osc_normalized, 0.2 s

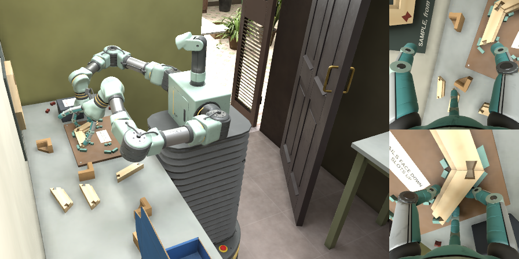R 462 -306 27, -1 12 -99, 49 -86 -10, 46, tips 0 -37 147, 22 17 145, -22 17 145. L 528 -62 189, 55 -32 -77, -69 -69 -21, 142, tips 0 82 147, 71 -41 147, -71 -41 147. Base. Camera 703 1248 1013, -40 -74 -55, -89 45 5

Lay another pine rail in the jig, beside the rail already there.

[0.000, 0.000, 0.000, 0.000, 0.000, 0.000, 0.17, 0.000, -0.029, 0.008, 0.036, 0.019, 0.009, -0.034, 0.017, 0.011, 0.000, 0.000, 0.000, 0.000, 0.000, 0.000, -1.00, 0.000, 0.000, 0.000, 0.000, 0.000, 0.000, 0.000, 0.000, 0.000, 0.000, 0.000, 0.000]
